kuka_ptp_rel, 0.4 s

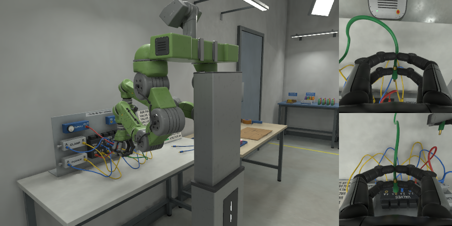R joints -21 4 86 27 71 -161 3, 519 -32 266, 0 0 -100, 2 100 0, 0, tips 19 -9 132, 18 7 132, -18 11 129, -18 -12 130. L joints -16 -41 82 73 65 -153 -8, 390 111 155, -1 -1 -100, -2 100 -1, 0, tips 18 9 132, 18 -6 131, -18 -12 129, -18 10 129. Torso joints 805. Base. Camera -574 857 578, 64 -75 -16, -76 -65 -2

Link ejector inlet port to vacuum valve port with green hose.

R: PTP_REL {A1 -0.09, A2 0.00, A3 0.03, A4 -0.03, A5 -0.03, A6 -0.01, A7 0.08}
L: PTP_REL {A1 0.08, A2 -0.09, A3 -0.01, A4 0.12, A5 0.02, A6 0.00, A7 -0.07}
SET_base({forward 14.0, left -9.8, turn_left 0.01})
